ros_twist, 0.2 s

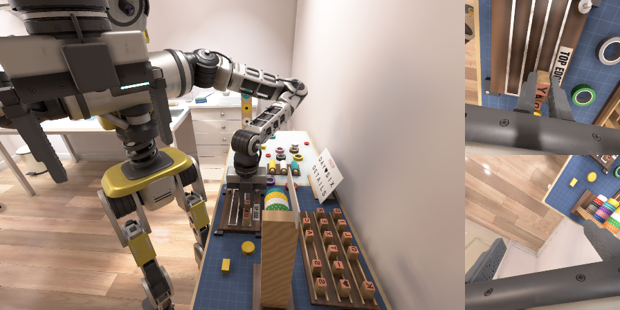R 387 -115 410, 0 0 -100, 0 100 0, 110. L 283 180 64, 0 0 -100, 71 70 0, 17. Base. Camera 650 -143 526, -69 52 -51, 63 78 -5

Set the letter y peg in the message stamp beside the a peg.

right_twist: {linear: {x: 0.000, y: 0.000, z: 0.000}, angular: {x: 0.00, y: 0.00, z: 0.00}}
right_gripper: {position: 0.110}
left_twist: {linear: {x: 0.009, y: -0.003, z: -0.035}, angular: {x: 0.00, y: 0.00, z: 0.00}}
left_gripper: {position: 0.000}
cmd_vel: {linear: {x: 0.000, y: 0.000}, angular: {z: 0.00}}
